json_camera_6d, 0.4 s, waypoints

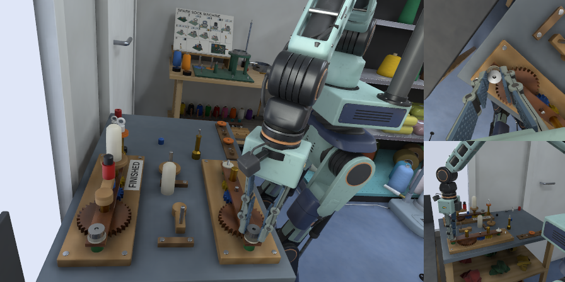R 80 157 533, -14 88 46, -88 -32 34, 25. Base. Camera 447, 15 -88 -46
{"arm": {"position": [0.080, 0.157, 0.533], "rotation": [-0.444, 0.356, -0.822, -0.884, -0.323, 0.338], "gripper": 0.025}, "base": [0.000, 0.000, 0.000]}

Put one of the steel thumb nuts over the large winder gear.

{"arm": {"position": [0.080, 0.159, 0.534], "rotation": [-0.948, 0.010, -0.318, -0.284, -0.478, 0.831], "gripper": 0.013}, "base": [0.000, 0.000, 0.000]}
